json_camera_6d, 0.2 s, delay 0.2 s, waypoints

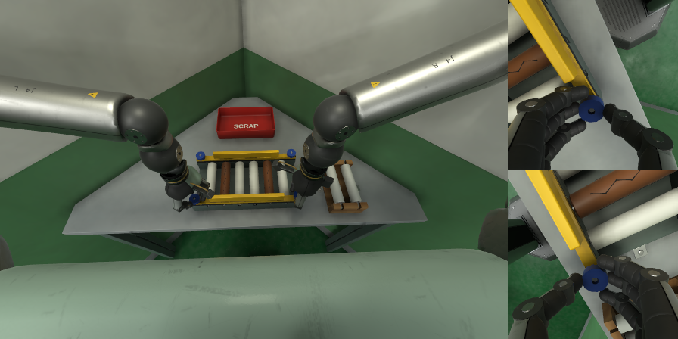R 137 77 591, -1 51 86, 32 -81 49, 26, tips 0 -21 145, 23 14 145, 0 23 147, -23 14 145. L -183 87 585, 0 51 86, -51 74 -44, 25, tips 0 20 145, 23 -14 145, 0 -23 147, -23 -14 145. Base. Head -2 59. Camera 640, 0 -52 -86
{"right": {"position": [0.137, 0.077, 0.591], "rotation": [-0.947, -0.278, 0.158, 0.320, -0.813, 0.486], "gripper": 0.026, "thumb": [0.000, -0.021, 0.145], "index": [0.023, 0.014, 0.145], "middle": [0.000, 0.023, 0.147], "ring": [-0.023, 0.014, 0.145]}, "left": {"position": [-0.183, 0.087, 0.585], "rotation": [0.861, 0.437, -0.259, -0.508, 0.740, -0.440], "gripper": 0.025, "thumb": [0.000, 0.020, 0.145], "index": [0.023, -0.014, 0.145], "middle": [0.000, -0.023, 0.147], "ring": [-0.023, -0.014, 0.145]}, "base": [0.000, 0.000, 0.000], "head": [-0.035, 1.027]}

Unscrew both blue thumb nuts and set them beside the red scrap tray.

{"right": {"position": [0.137, 0.069, 0.577], "rotation": [-0.999, -0.036, 0.013, 0.037, -0.857, 0.514], "gripper": 0.010, "thumb": [0.000, -0.006, 0.140], "index": [0.023, 0.010, 0.144], "middle": [0.000, 0.007, 0.142], "ring": [-0.023, 0.010, 0.144]}, "left": {"position": [-0.183, 0.078, 0.571], "rotation": [0.972, 0.198, -0.126, -0.234, 0.836, -0.496], "gripper": 0.009, "thumb": [0.000, 0.006, 0.140], "index": [0.023, -0.011, 0.144], "middle": [0.000, -0.009, 0.142], "ring": [-0.023, -0.012, 0.144]}, "base": [0.000, 0.001, 0.000], "head": [-0.036, 1.026]}
